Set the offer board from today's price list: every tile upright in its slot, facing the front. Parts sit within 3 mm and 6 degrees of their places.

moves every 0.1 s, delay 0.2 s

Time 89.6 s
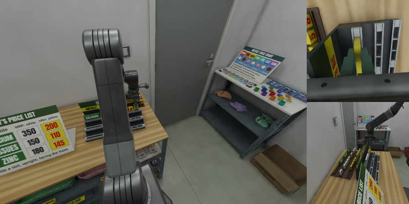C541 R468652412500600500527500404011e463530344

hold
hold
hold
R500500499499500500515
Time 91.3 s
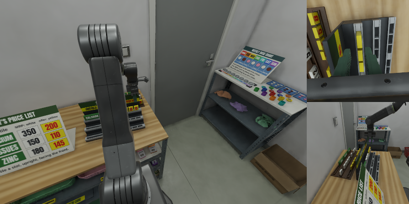C541 R467636414500600500527500404026e464525337

R475476537
R469493546502500501500
R466508550
R467517550502500501500
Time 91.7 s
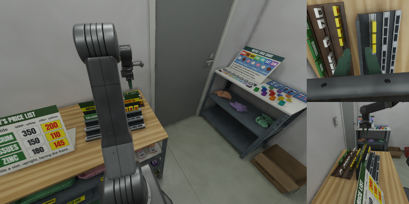C541 R460618426500600501527501404026e462526339

R468525548
R471531544503500501500
R473538540
R476544536
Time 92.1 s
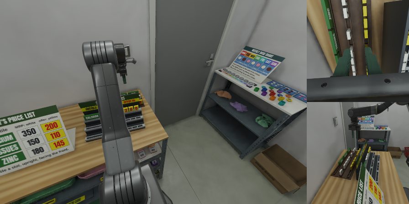C541 R446625448499600503527503404026e454543357

R480551530502499501500
R485554523
R490551515
R494544509
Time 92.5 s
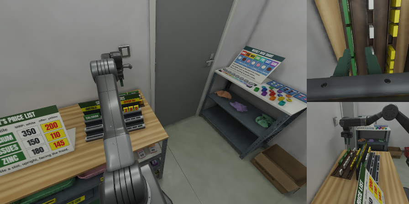C541 R436644465498600505527505404026e447565371

R497533503
R499521500
R500511499501500500500
hold
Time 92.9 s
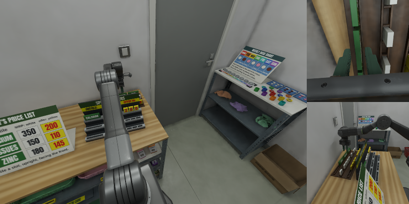C541 R433664470498600506528506404026e444579378

hold
hold
R500507499
R500513499
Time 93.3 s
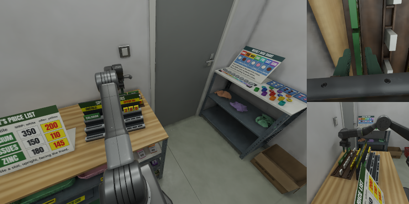C541 R433666470498600506528507404026e444580378

R500514499
R500510499500500500474
R500505499
R500501499
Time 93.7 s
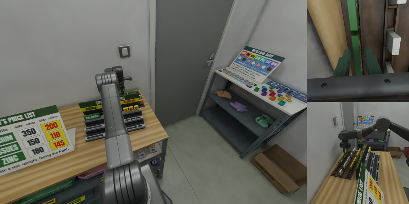C541 R432670470498600506528507404026e444582378

hold
hold
hold
R500498499
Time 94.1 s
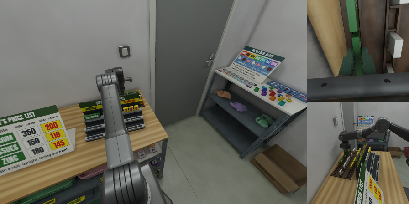C541 R432672470498600506528507404011e444583379

R500491499
R500480499
R500464498
R499450497
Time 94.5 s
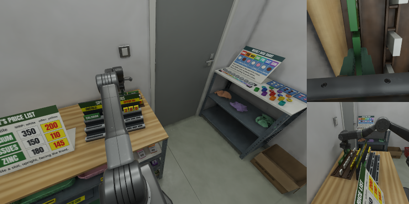C541 R432670470498600506528507404011e444582379

R498441491
R495440483
R492443473
R490448464
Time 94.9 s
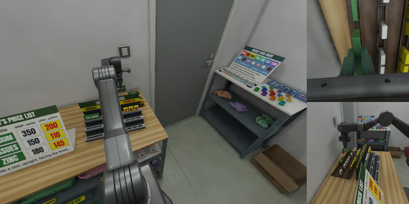C541 R432648468498600507528507404011e445572374

R487455456498501499500
R485463450
R483473445
R482480441498500500500
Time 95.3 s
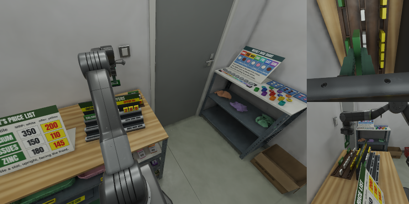C541 R426626451499600506527506404011e444551361

R482489439
R482496439498500500500
R481499439498500499500
R481502439
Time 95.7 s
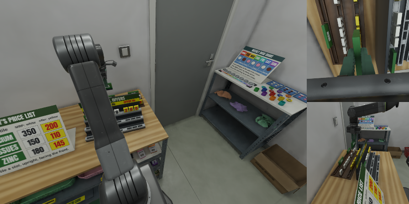C541 R418619426499600504527504404011e444533342

R482511440498500500500
R484520443
R485531449498500500500
R487540455
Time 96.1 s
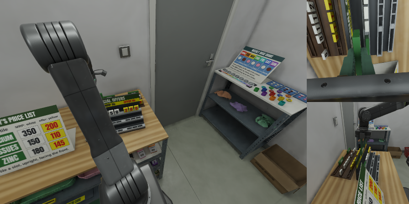C541 R409623400500600502527502404011e444523325

R490547465499500500500
R493550475
R497547486
R499539494
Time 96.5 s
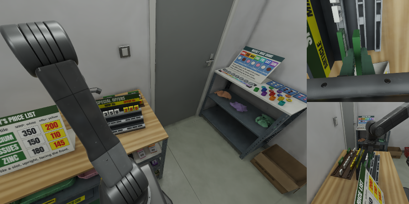C541 R403642383500600500527500404011e439522320

R501526498
R501515499
R501506499
hold
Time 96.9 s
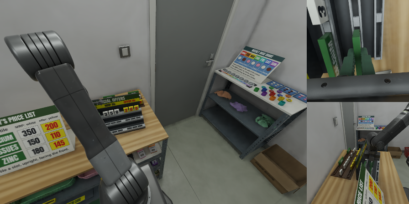C541 R402657380500600500527500404011e432528326

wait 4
R502499500
hold
hold
hold
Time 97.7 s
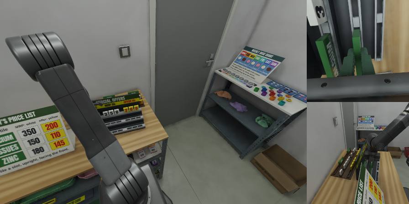C541 R403658380500600500527500404011e431529327

R501501499
R501503499
R501504499
R501504499
R502505499
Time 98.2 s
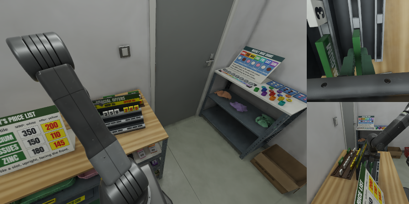C541 R403659380500600500527500404011e431529327

R501507500
R501508500
R501506500
R501503499
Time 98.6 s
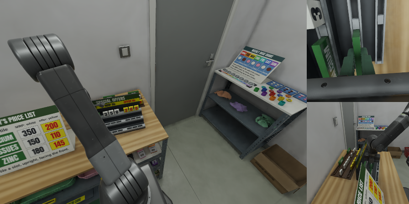C541 R403662380500600500527500404011e430531328

hold
hold
R501500500500500500515
hold
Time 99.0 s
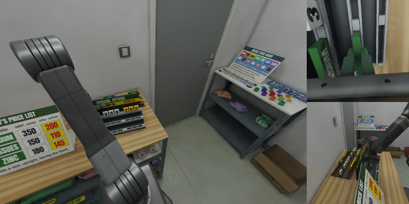C541 R403664380500600500527500404011e429532329

hold
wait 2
R501499499
R501497499
R501491499
